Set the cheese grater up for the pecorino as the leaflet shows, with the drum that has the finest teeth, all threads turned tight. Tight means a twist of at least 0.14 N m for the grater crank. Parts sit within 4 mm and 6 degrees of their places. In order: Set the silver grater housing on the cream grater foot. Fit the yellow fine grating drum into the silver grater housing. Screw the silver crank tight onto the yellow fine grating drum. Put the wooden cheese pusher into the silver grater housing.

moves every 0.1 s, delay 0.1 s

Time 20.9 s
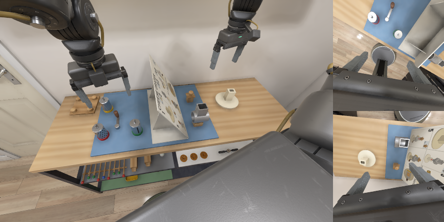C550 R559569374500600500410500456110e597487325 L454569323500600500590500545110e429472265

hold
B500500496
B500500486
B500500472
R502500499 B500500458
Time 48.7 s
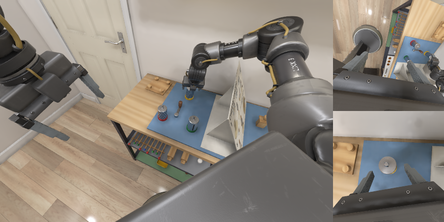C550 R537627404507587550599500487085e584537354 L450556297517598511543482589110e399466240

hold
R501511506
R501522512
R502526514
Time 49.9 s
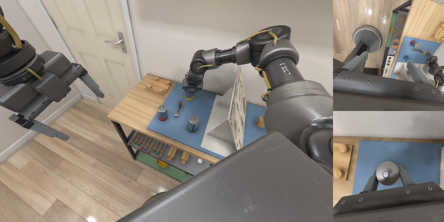C550 R538637409507587549599500486051e581543355 L450556297517598511543482589110e399466240

R499497499 L501501502501500498475
R499485499 L504509517506502489500
R496474498499499502500 L508519533511504480500
R485469494493497509500 L509524543515505473500
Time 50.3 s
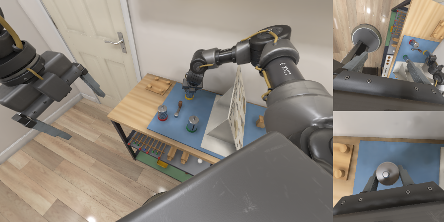C550 R537635409507587549599500487051e581542356 L450557299522597513543478588110e395468241

R473473487487494515500 L509525546516505471500e447557526
R466475483483492520500 L510523545517505471500
R464474481482492522500 L511522544517506472500
R463474481481491523500 L511521544516506472500
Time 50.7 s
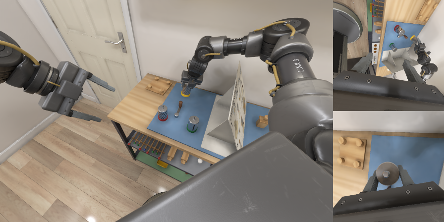C550 R529624405489592537599515492051e588537353 L455566316556578528535447577085e377489251

R461473480481491524500e507499497 L509521545516505471500
R461473480480491524500e505500498 L507521544516505470500
R462472480480491524500 L506520543517505471500
R463471480481491524500 L507520543517505471500
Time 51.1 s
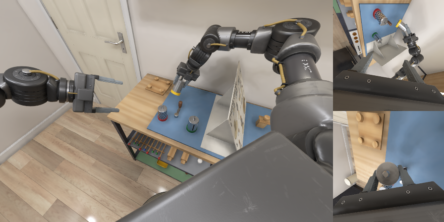C550 R515614397458590510590543495051e591536352 L459575333582545535516423562085e365520261

R464470480481491524500 L507519542517505471500
R464470480481491524500 L506520542516505471500
R464469481481491523500 L504519540516505471500
R464469481481491523500 L504518537515505473500
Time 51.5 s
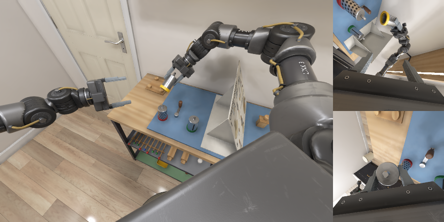C550 R500602390432572483573567491051e589540353 L461582350594503534487411544085e368554271

R466469481481491523500 L503516532514504476500
R470470482482492522500 L502512523510502483500
R474473484484493519500 L502508513506501489500
R482480489489495514500 L501503505
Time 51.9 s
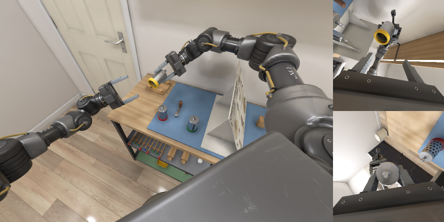C550 R487590382419541459552583480051e584548355 L462588362592469526462412530085e390585278

R488488493494497508500
R495494497497499504500
hold
hold
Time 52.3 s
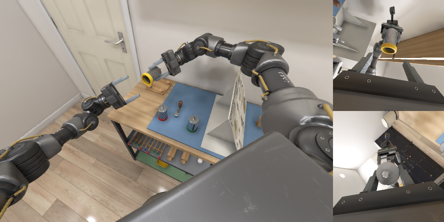C550 R482585380416526452542586473051e581553356 L462589364590465525458413528085e395589280

hold
hold
hold
L512494503
L524490507
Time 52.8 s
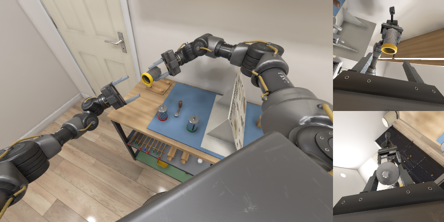C550 R482585379416525452542587472051e581554355 L462589364590465525458413528085e395589280

L531487509501501500500
L528489509
L522490507
L517493504
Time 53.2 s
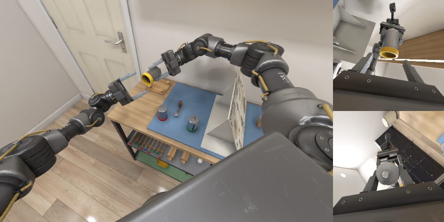C550 R482585379416525452542587472051e580554355 L472585367590465524459413528085e400587284

L511495502
L506497501
hold
hold
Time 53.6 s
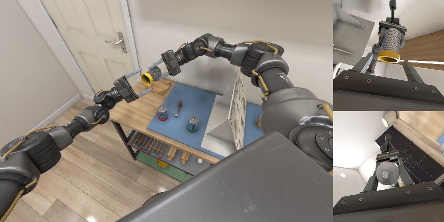C550 R482585379416525452542587472051e580554355 L477583368590465524459413528085e403586286

L500500500500500500460
L500500500500500500460
L500500500500500500460
L500500499500500500460
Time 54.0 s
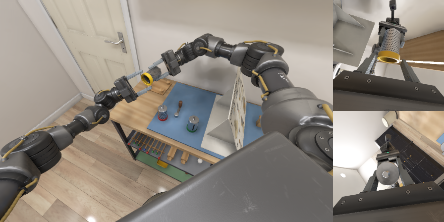C550 R482585379416525452542587472051e581554355 L477583368590465524459413528064e403586286

L500499499500500500460
L500499499500500500490
L500499500500500500490
L500499500500500500490
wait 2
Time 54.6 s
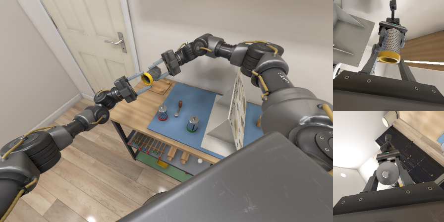C550 R482585379416525452542587472051e580554355 L477583368590465524459413528058e403586286

hold
hold
R500500499500500500529
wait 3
R500500500 L500500499
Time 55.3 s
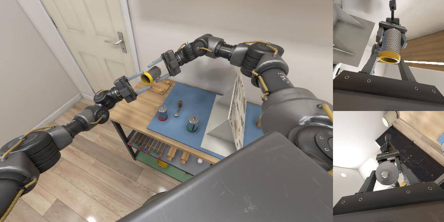C550 R482585379416525452541587472074e581554355 L477583368590465524459413528058e403585286

hold
R507497504
R521493512
R534490520501500499500
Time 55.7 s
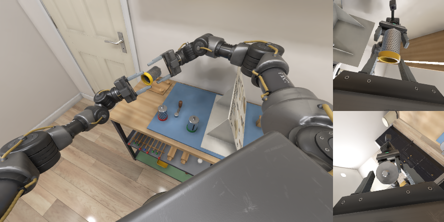C550 R483584380416525451542587472080e581554355 L477583368590465524459413528058e403586286

R540490524501501499500
R535499526502502494460
R527514530505505486460
R522527524508507478460
